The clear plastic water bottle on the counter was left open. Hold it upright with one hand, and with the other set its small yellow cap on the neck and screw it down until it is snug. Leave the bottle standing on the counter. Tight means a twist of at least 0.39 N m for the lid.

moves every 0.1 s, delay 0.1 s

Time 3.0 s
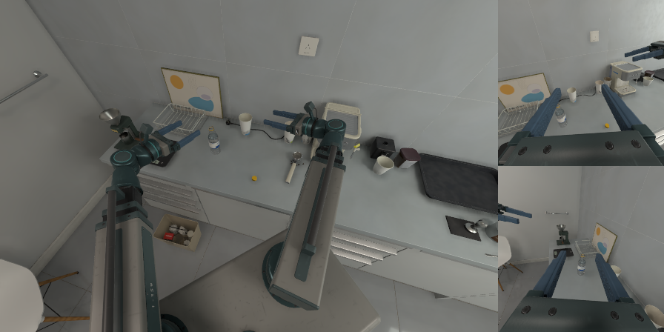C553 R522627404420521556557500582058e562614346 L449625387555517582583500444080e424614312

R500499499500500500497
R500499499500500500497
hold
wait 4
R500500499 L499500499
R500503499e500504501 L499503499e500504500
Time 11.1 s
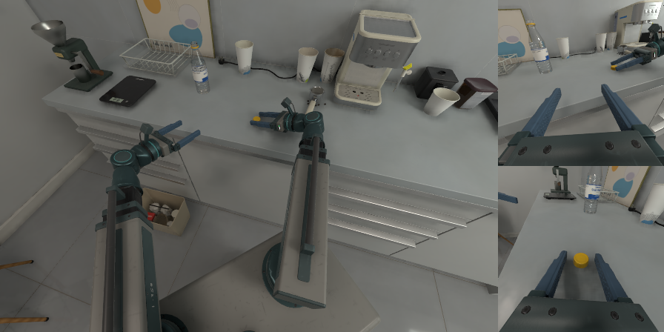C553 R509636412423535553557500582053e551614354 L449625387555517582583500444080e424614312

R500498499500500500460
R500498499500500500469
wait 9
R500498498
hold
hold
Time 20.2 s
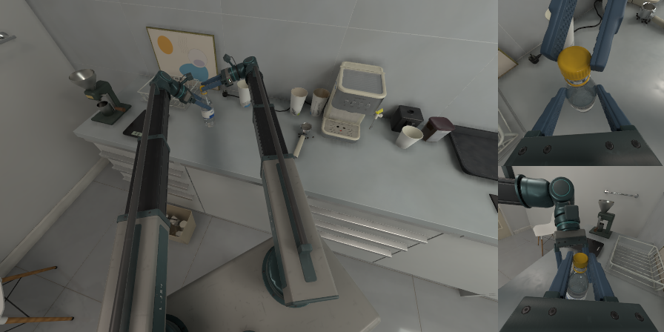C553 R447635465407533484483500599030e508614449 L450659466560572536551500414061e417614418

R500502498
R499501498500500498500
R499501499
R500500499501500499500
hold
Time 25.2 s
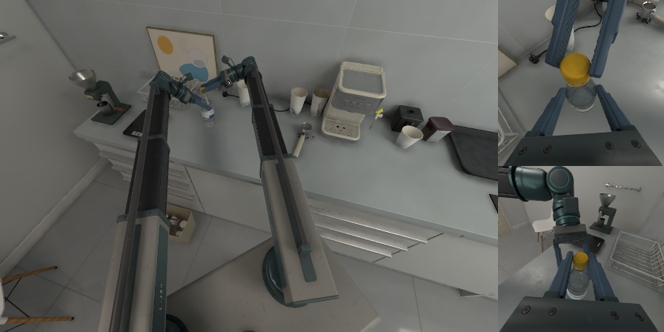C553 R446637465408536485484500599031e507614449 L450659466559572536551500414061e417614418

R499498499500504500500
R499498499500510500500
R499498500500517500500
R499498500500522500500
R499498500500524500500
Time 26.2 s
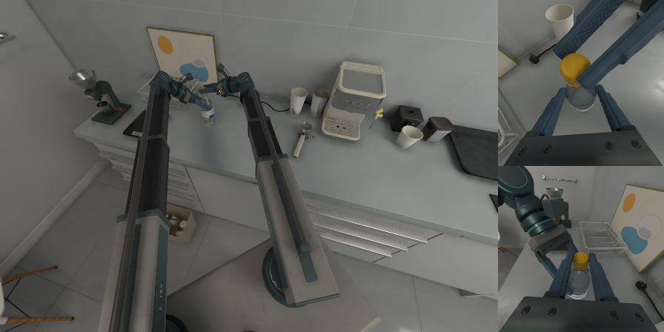C553 R447637466420536548552500586031e501614411 L450659466559572536551500414061e417614418

R501499500499525500500
R501500500499524500500
R501500499499522500500
R500500499499519500500
R500499499500513500500
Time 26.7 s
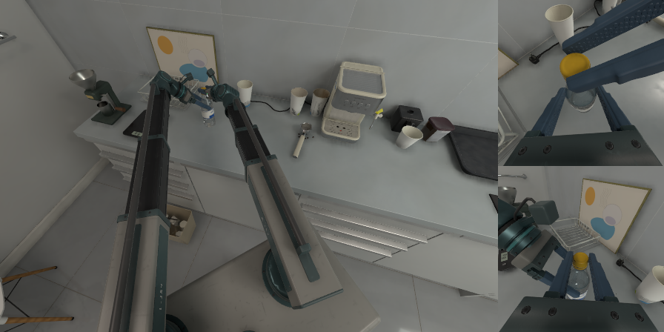C553 R447637467448536577583500556031e488614394 L450659466559572536551500414061e417614418

R500499499500506500500
hold
hold
R500499499500500500514
hold
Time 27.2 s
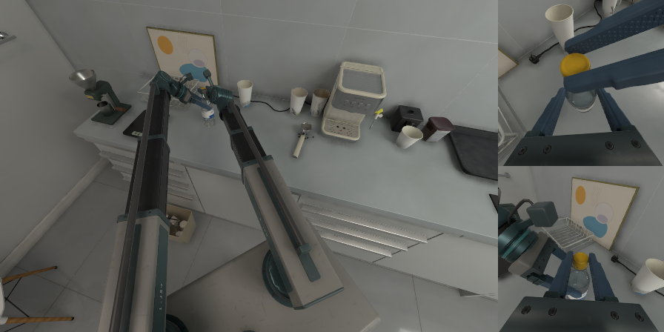C553 R447637467452536580586500551031e485614393 L450659466559572536551500414061e417614418

hold
hold
hold
R500499499
R500499499500499500500
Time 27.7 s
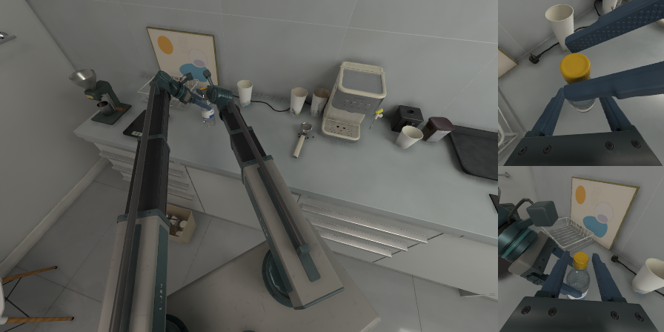C553 R447637467452537580586500551045e485614393 L450659466559572536552500414061e417614418

R500499499500492500500
R499499498500483500500
R499498498500476500500
R498497498501472501500
R498496498501471501500
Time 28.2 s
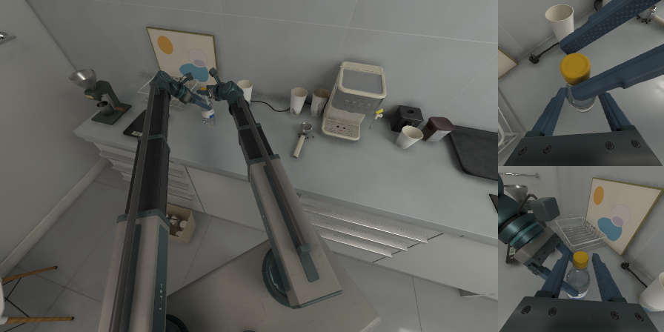C553 R447638467429537560564500576045e497614404 L450659466559572536552500414061e417614418

R499497497501470501500
R499498497500470500500
R499498497500470500500
R499498496500470500500
R500498497500470500500
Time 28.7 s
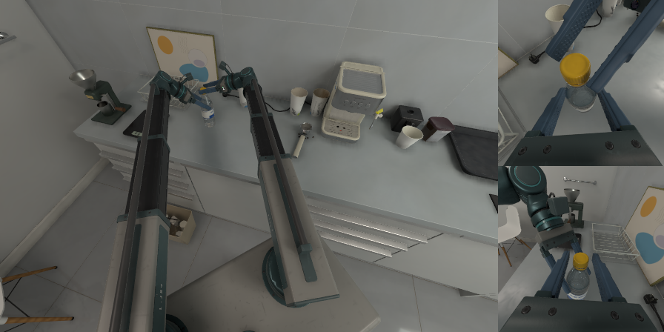C553 R446637466408537513514500599045e507614432 L450659466559572536552500414061e417614418

R500498497500474500500
R500498497500480500460
R500498498500488500460
R500498499500496500460
hold
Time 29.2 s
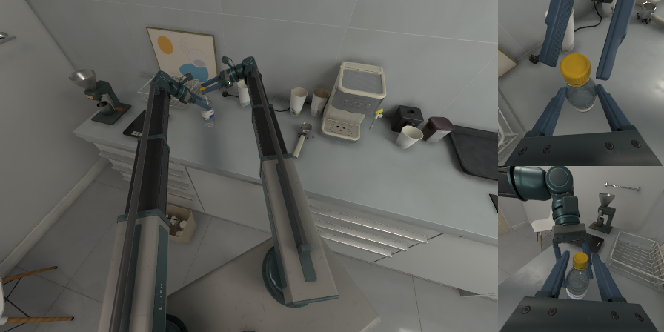C553 R446637465408537485484500599045e507614449 L450659466559572536552500414061e417614418

R499498498500500500500
R499498499500500500462
hold
hold
R499498498500501500500
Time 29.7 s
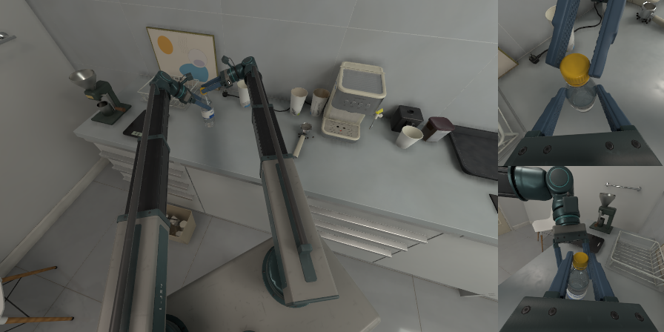C553 R446637465408537485484500599030e507614449 L450659466559572536552500414061e417614418

R499498499500507500500
R499498499500514500500
R499498500500520500500
R499498500500523500500
R499498500500525500500
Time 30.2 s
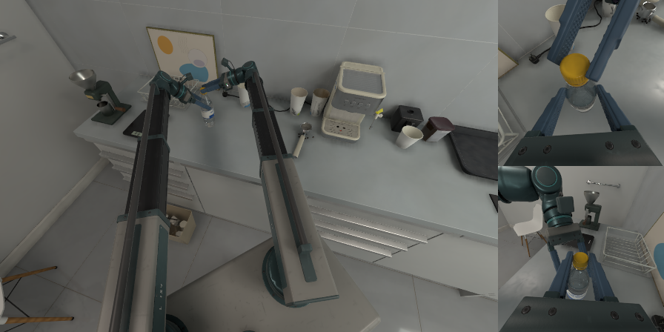C553 R446637466408537511511500599030e507614434 L450659466559572536551500414061e417614418

R499499500500525500500
R500499500500525500500
R500499500499525500500
R500499500499525500500
R501499500499525500500
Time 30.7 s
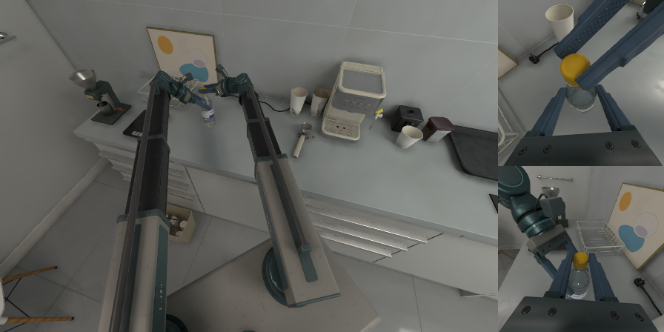C553 R447637467423537552556500583030e500614409 L450659466559572536551501414061e417614418

R501500500499525500500
R501500500499524500500
R501500499499521500500
R500500499499517500500
R500499499499509500500
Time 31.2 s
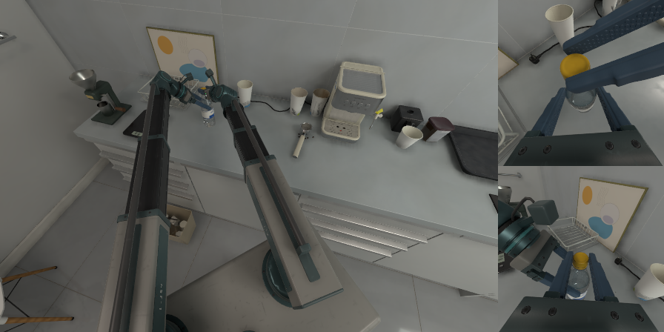C553 R447637467450537579585499553030e486614394 L450659466559572536552501414061e417614418

hold
R500499499499501501500
hold
hold
R500499499500500500514
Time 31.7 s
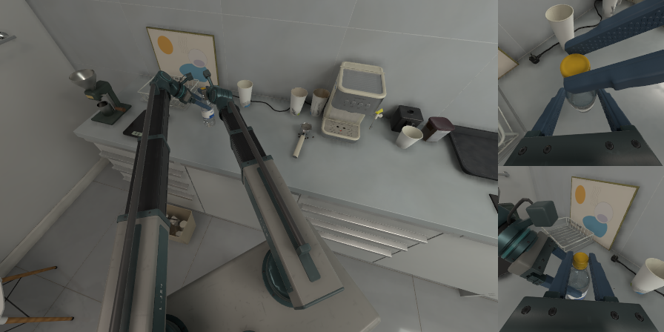C553 R447637467453537580586500551030e485614393 L450659466559572536552501414061e417614418

hold
hold
R500499499499499501500
hold
hold
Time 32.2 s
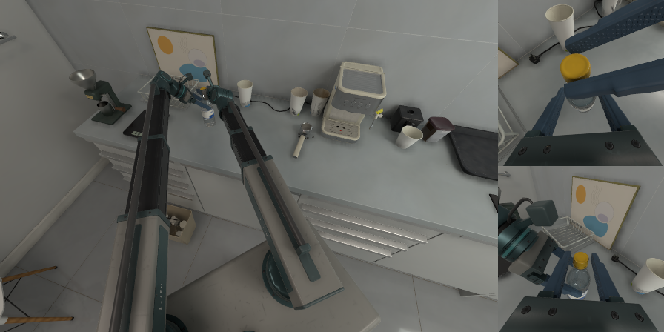C553 R447638467452537579586500552044e486614393 L450659466559572536552501414061e417614418

R500498498500499500500
R500499498500492500500
R500499498500484500500
R499498499501476500500
R498497498501471500500
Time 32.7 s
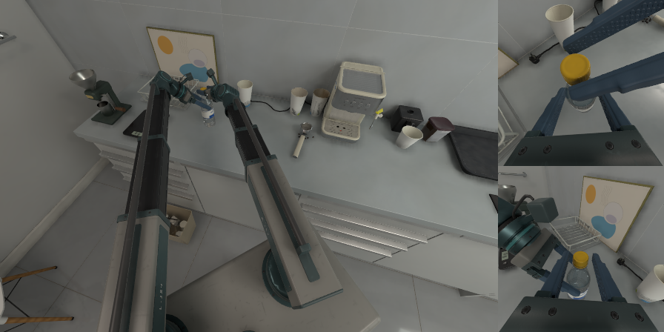C553 R447638467440538570576500565044e490614397 L450659466559572536552501414061e417614418

R498497498501469501500
R498497497501469501500
R499497497501469500500
R499498497500469500500
R499498497500469500500
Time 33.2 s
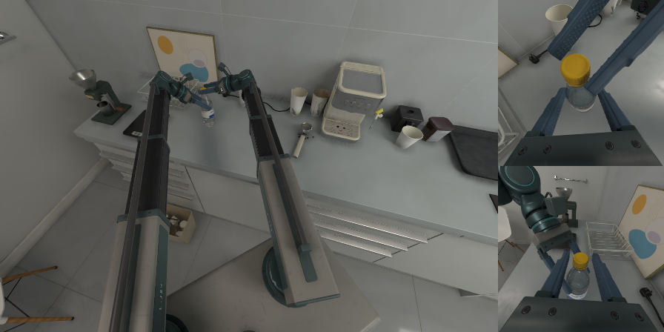C553 R446638466411537526528499596044e505614421 L450659466559572536552500414061e417614418

R500498497500470500500
R500498497500473500500
R500498497500479500460
R500498498500488500460
R500499498500496500460
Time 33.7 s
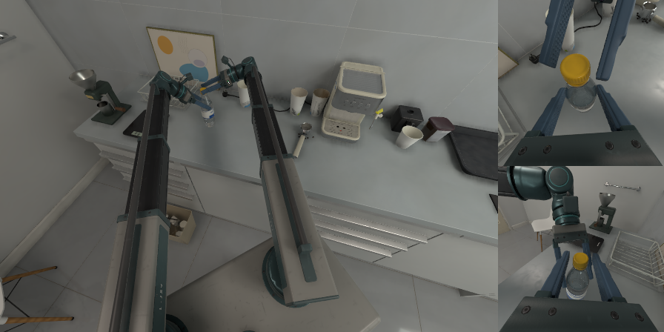C553 R446637465409537483481499598044e506614451 L450659466559572536552500414061e417614418

hold
R499498499500500500460
hold
R500498499500501500500
R500498499500506500500
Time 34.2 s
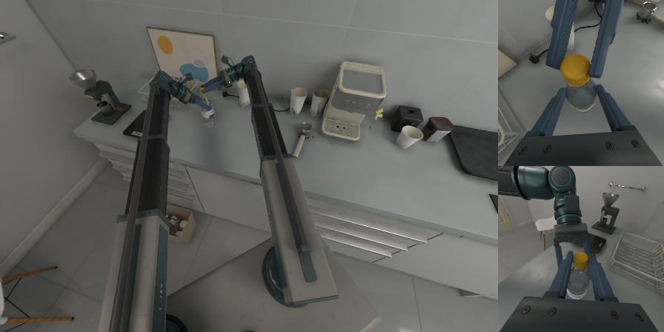C553 R446638465409537482481500598030e506614451 L450659466559572536552500414061e417614418

R499498499500512500500 L500497499500499499500
R499498500500518500500
R499498500500521500500
R500498500500522500500 L500498499500499499500
R500498500500522500500 L500497498500498499500
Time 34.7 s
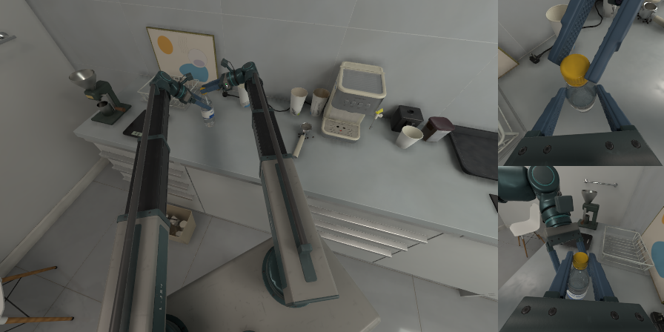C553 R446638466408537509509500600030e507614437 L450659466559572537552500415061e417614418

R500498500499522500500
R499498501499522500500 L500497499499499500500
R500498500499522500500 L500498499499499500500
R500499500499522500500
R500499500500522500500 L500498499500498499500
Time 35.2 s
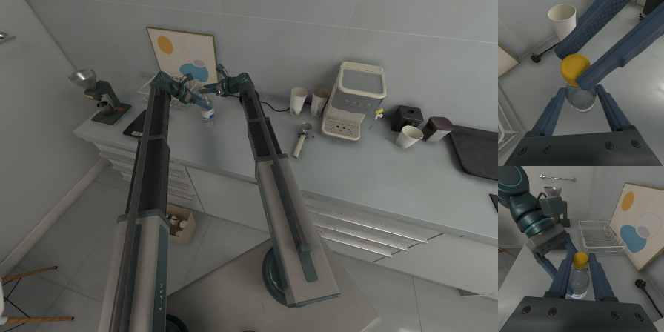C553 R447638467421537548552500585030e501614411 L450659466558572538554501416061e417614417

R501499500499523500500
R501499500499523500500
R501499501499523500500 L500497499499497500500
R501499500499521500500
R501499500499517501500
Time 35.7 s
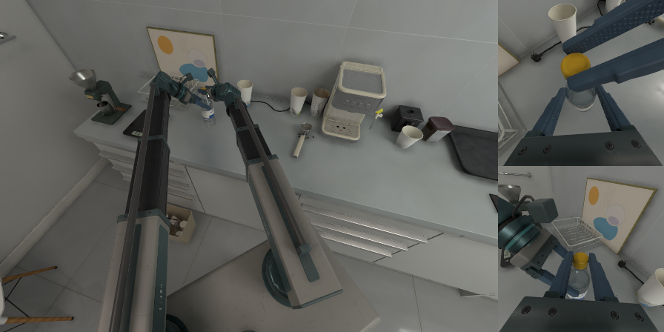C553 R447638467443537573579499562030e491614398 L449659466558572538555500416060e417614417

R500499499500510501500 L500498499500498500492
hold
L500498499500498500500
R501499500
hold
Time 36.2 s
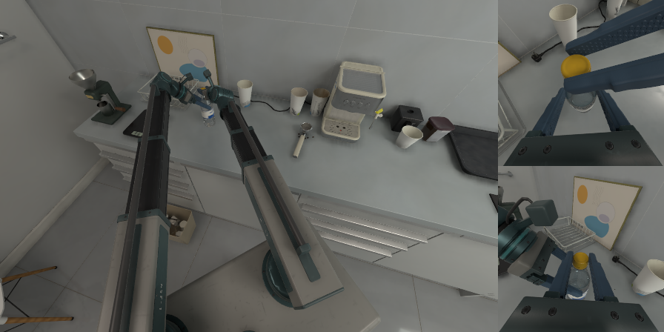C553 R447637467451537579585499553030e486614394 L450659466558572539555500417059e418614417

hold
hold
R501499500499502500516 L500498499500498500521
hold
hold
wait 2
